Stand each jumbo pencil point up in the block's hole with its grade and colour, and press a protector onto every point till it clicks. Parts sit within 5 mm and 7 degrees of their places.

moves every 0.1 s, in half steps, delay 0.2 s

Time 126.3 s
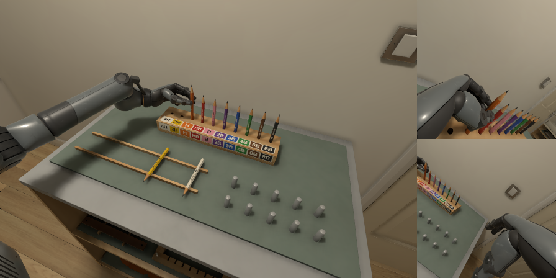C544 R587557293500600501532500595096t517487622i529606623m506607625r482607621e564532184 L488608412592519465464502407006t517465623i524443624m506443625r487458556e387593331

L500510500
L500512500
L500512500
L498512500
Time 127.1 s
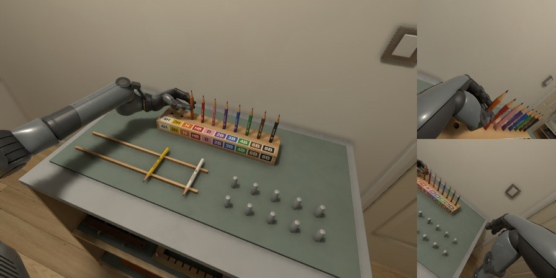C544 R587557293500600501532500595096t517487622i529606623m506607625r482607621e564532184 L488613412592519465464502407006t517465623i524443624m506443625r487458556e389595330

hold
Lt501492498i500505499m500505497r500499500
L498500502502500500500t500496499i500502500m500502499
L496500503t500501500i500500499m500499500r500501500
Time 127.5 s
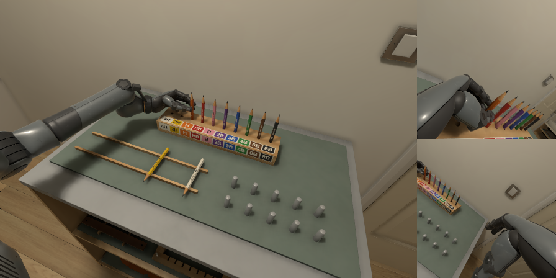C544 R587557294500600501532500595096t517487622i529606623m506607625r482607621e564532184 L488614412592519465464502407006t517465623i524443624m506443625r487458556e389595330

L490498504i500499499r500501500
L483496505t500502500i500498500m500498500
L473494506504502501500t500502500i500497500m500498500
L466494503511508504500t500505500i501494500m500493500r500500502
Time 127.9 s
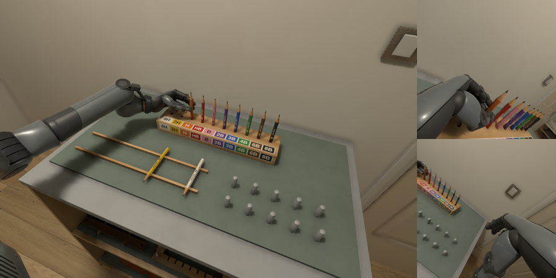C544 R587557293500600501532500595096t517487622i529606623m506607625r482607621e564532184 L487614413592519465464503407009t517467623i525442624m506442625r487458556e389595330

L467492493523514507500t500504500r500501505
L473492480534522509500t500502500r500502506
L481492467543528514500r500502506
L488494459549532515500r500500505e484488504
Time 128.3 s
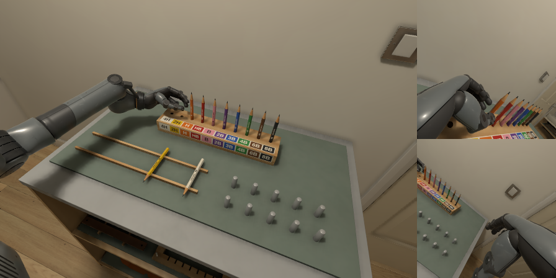C544 R587557294500600501532500595096t517487622i529606623m506607625r482607621e564532184 L480613412588527461457513411018t517471623i525436624m506436625r487459560e387594330

L491494455551534514500r500499504
L493496453551534516500
L493494453551534516500
L492494451551534514500
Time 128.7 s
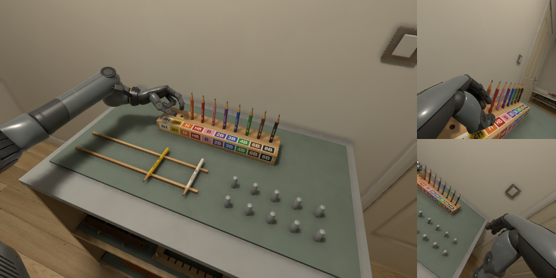C544 R587557293500600501532500595096t517487622i529606623m506607625r482607621e564532184 L476613403573552457435535433019t517471623i525435624m506435625r487460566e383592330

L490496449551534514500
L490498447551534516500
L488504437551534516500
L486512423551534516500e454484477
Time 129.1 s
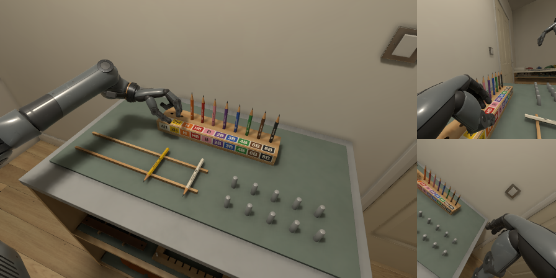C544 R587557293500600501532500595096t517487622i529606623m506607625r482607621e564532184 L474613392555576466417546469019t517471623i525435624m506435625r487459566e378590329

L482522410551532514500e444482464
L479528400549532515500
L479528402543530514500
L483526416536526513500
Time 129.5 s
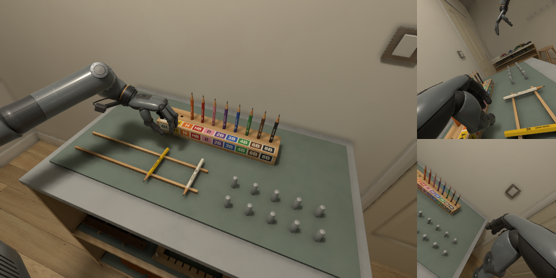C544 R587557294500600501532500595096t517487622i529606623m506607625r482607621e564532184 L470617375539591488409540508019t517471623i525435624m506435625r487459566e366586321

L487520439528518508500
L492514463517512505500
L497506482
hold
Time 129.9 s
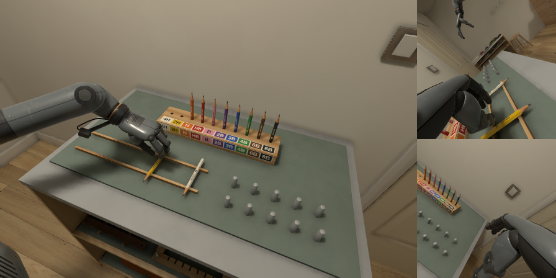C544 R587557293500600501532500595096t517487622i529606623m506607625r482607621e564532184 L466622360531595506409527532019t517471623i525435624m506435625r487459566e359584314

hold
hold
L496508501
L490516504
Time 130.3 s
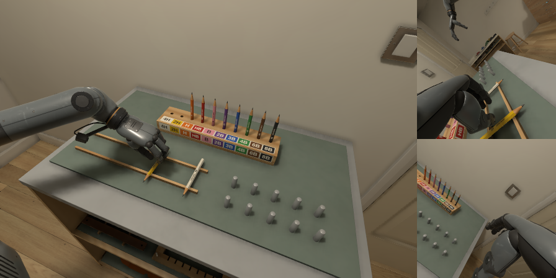C544 R587557294500600501532500595096t517487622i529606623m506607625r482607621e564532184 L466622358530595507410526534019t517471623i525435624m506435625r487459566e359583314

L486528504
L486536504
L490534504
L496528503
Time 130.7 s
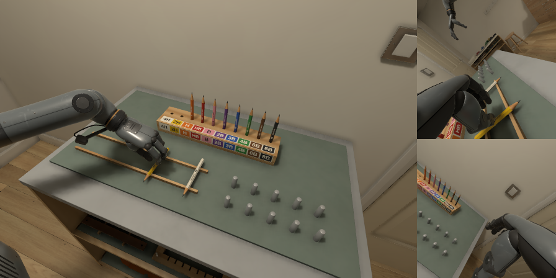C544 R587557293500600501532500595096t517487622i529606623m506607625r482607621e564532184 L464627359530595507410526534019t517471623i525435624m506435625r487459566e358585313

L500522500
L500512500
hold
L500502500
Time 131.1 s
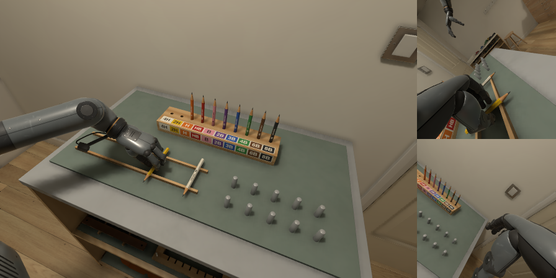C544 R587557293500600501532500595096t517487622i529606623m506607625r482607621e564532184 L463633359530595507410526534019t517471623i525435624m506435625r487459566e359586312

hold
hold
Lt500498501i500501501m500503500
Lt500496501i500503501m500505500
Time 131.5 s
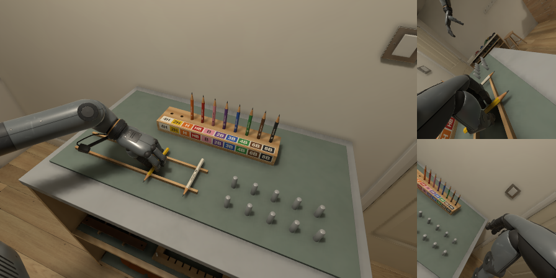C544 R587557293500600501532500595096t517487622i529606623m506607625r482607621e564532184 L463633359530595507410526534019t517471623i525435624m506435625r487459566e359586312

Lt500496500i500504500m500505500
Lt500494500i499506500m500506500
Lt500494500i499506500m500506500
Lt500495500i499506500m500506500
Lt500498499i500502499m500502499
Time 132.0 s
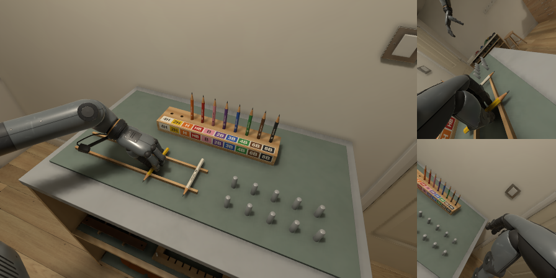C544 R587557293500600501532500595096t517487622i529606623m506607625r482607621e564532184 L463633359530595507410526534009t517466624i525440625m506441625r487459566e359586312

Lt501494498i500503499m500503498r500500499
Lt501489496i500504498m500504497r500500497
Lt501487496i500505498m500505497
L500498500t501489496r500500497
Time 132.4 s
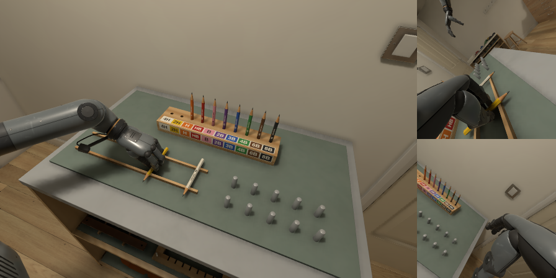C544 R587557293500600501532500595096t517487622i529606623m506607625r482607621e564532184 L463633359530595507410526534007t517466624i525442625m506443625r487459566e359586312

L500492500t501489497i499507498m500506497r500500497
L500484502500498498500
L502474512493494495500t501490497r500500497
L503464522485488492500
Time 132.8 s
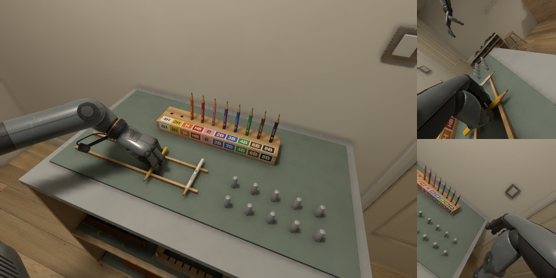C544 R587557293500600501532500595096t517487622i529606623m506607625r482607621e564532184 L463632360530595507410526534006t517464623i525441625m506442625r487459562e359586312

L504456536474480488500r500500497
L505454548463472485500
L507452560457468480500
L508454564452464479500r500499498
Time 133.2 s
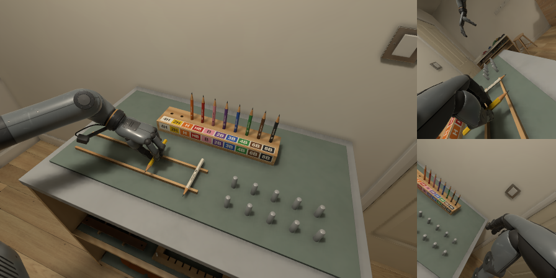C544 R587557293500600501532499595096t517487622i529606623m506607625r482607621e564532184 L464624365537593497409537518006t517464623i524442625m506442625r487459559e361587313

L508456564452462479500
L506458564452462479500
L506460562452464479500
L507464562452462479500
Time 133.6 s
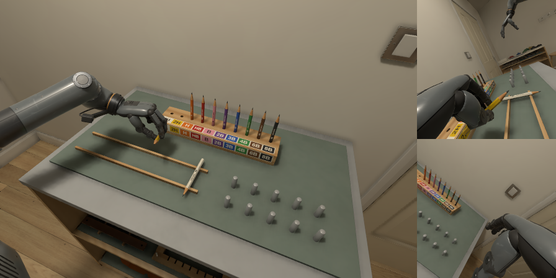C544 R587557294500600501532500595096t517487622i529606623m506607625r482607621e564532184 L466613378554581478416550478005t517464623i524442625m506442625r487458557e366591316

L507472562454462479500e511504506
L507480560452462479500e509504507
L509486557452462477500e509504505
L509490557452462479500e507502505
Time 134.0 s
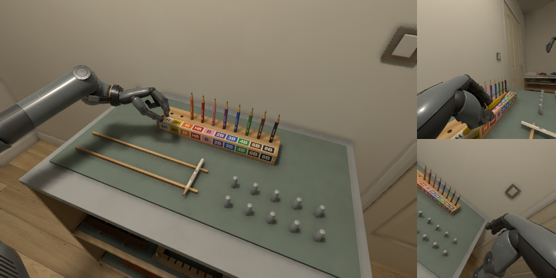C544 R587557294500600501532499595096t517487622i529606623m506607625r482607621e564532184 L468605392574560469436546439005t517464623i524442625m506442625r487458557e369592318

L507490558452462479500e503496508
L509490557454462479500e496488513
L512494553457464480500
L517498546459468482500
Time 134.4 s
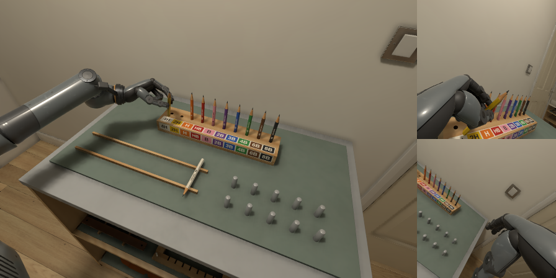C544 R587557293500600501532500595096t517487622i529606623m506607625r482607621e564532184 L471601406591533477468523408005t517464623i524442625m506442625r487458557e370591321

L522504535468474487500
L524508523478482491500
L520510509489490496500
L514508502496496501500
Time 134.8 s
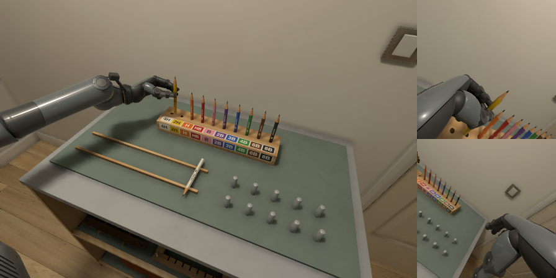C544 R587557293500600501532500595096t517487622i529606623m506607625r482607621e564532184 L475601415597519487487503401005t517464623i524442625m506442625r487458557e369584327

L508506499
hold
L500502500500498500500
L500500500
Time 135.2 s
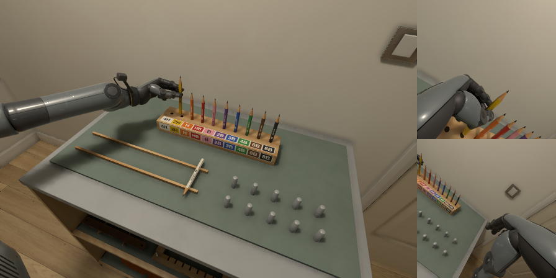C544 R587557293500600501532500595096t517487622i529606623m506607625r482607621e564532184 L477602415598518490490500401005t517464623i524442625m506442625r487458557e369580330

hold
hold
L502500498505500495500
L504502497509500493500
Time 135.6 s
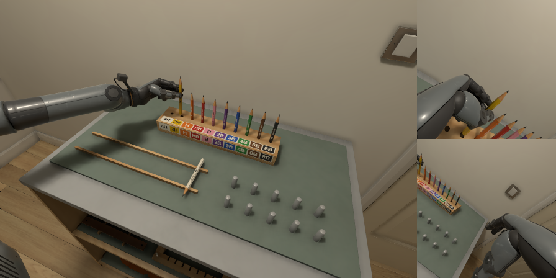C544 R587557293500600501532500595096t517487622i529606623m506607625r482607621e564532184 L477602415598517491490500400005t517464623i524442625m506442625r487458557e369579330

L500508500
L500508500
L500510500
L500510500
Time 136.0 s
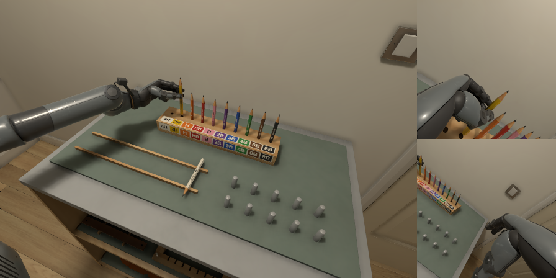C544 R587557293500600501532500595096t517487622i529606623m506607625r482607621e564532184 L478603415599515491490504401005t517464623i524442625m506442625r487458557e373589325

L500510500
L500512500
L500512500
L500510500
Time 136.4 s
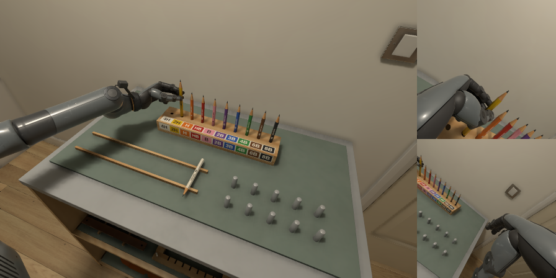C544 R587557294500600501532500595096t517487622i529606623m506607625r482607621e564532184 L478606415599515491491504401005t517464623i524442625m506442625r487458557e374592324

L500510500
L500510500
L500510500
L500510500
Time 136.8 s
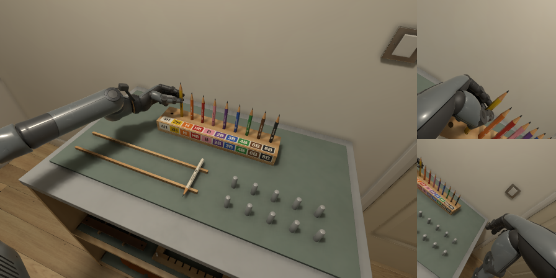C544 R587557293500600501532500595096t517487622i529606623m506607625r482607621e564532184 L478609415599515491490504401005t517464623i524442625m506442625r487458557e376594323

L500512500
L500512500
L500510500
L500510500
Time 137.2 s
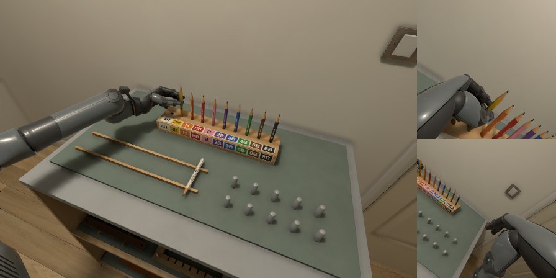C544 R587557293500600501532500595096t517487622i529606623m506607625r482607621e564532184 L478611415599515491490504401005t517464623i524442625m506442625r487458557e378596322

L498512500
L498512500
hold
hold
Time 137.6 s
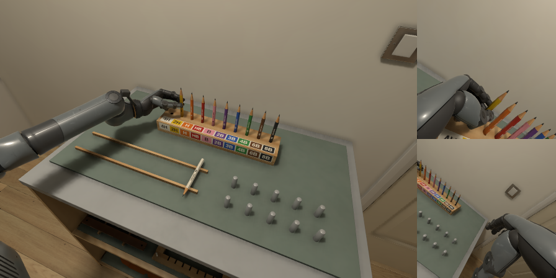C544 R587557293500600501532500595096t517487622i529606623m506607625r482607621e564532184 L478613415599515491490504401005t517464623i524442625m506442625r487458557e379598321

hold
Lt501494499i500505499m500504499r500499500
L498500498t500499500i500501500m500501500r500499500
L490498500t500501500i500499500m500499500r500501500
L482496501502500500500t500501500i500498500m500498500r500501500
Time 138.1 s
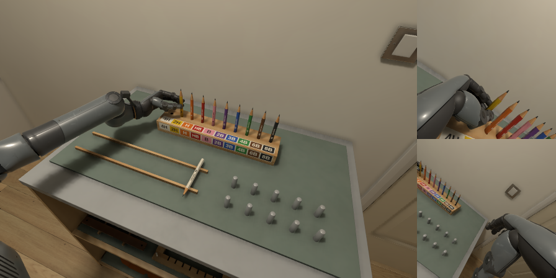C544 R587557293500600501532500595096t517487622i529606623m506607625r482607621e564532184 L478614415599515491490504401006t517465624i524442625m506442625r486458556e379598321

L469494499504502499500t500502499i500498499m500498499
L462492490506504501500t500502500i500497500m500497500
L461490470513510506500t500505500i501494500m500494500r500501504
L466488451524518512500m500495500r500501505
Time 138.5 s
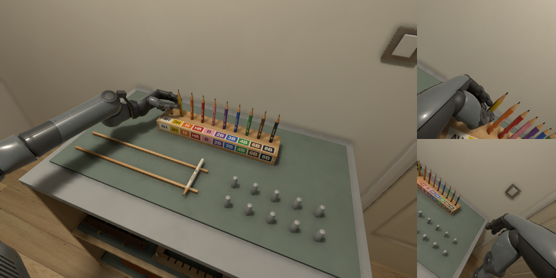C544 R587557293500600501532500595096t517487622i529606623m506607625r482607621e564532184 L473613415598515491490506401010t516467624i525440625m506440625r487459557e377599317

L484490436535526517500r500500507
L503492427542532520500r500501506e486502478
L521496428546536521500i500500499r500500505e493498491
L532498432546536521500e498498502
